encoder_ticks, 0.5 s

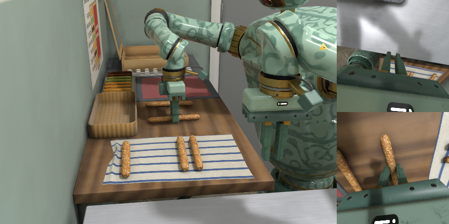R joints 124 34 -100 121 -110 98 -111, 449 -106 16, 0 1 -100, 22 97 1, 20. L joints 129 74 -85 121 161 -139 -4, 434 343 122, 0 1 -100, 95 -30 0, 12. Torso joints 155. Base. Camera 810 809 448, -32 -86 -39, -93 36 -2
3456,2431,907,3427,802,3164,780,20,3513,2887,1082,3422,3881,470,1997,12,155,0,0,2048

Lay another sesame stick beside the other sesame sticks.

3491,2432,927,3417,834,3193,757,13,3513,2887,1082,3422,3881,470,1998,12,155,0,0,2048
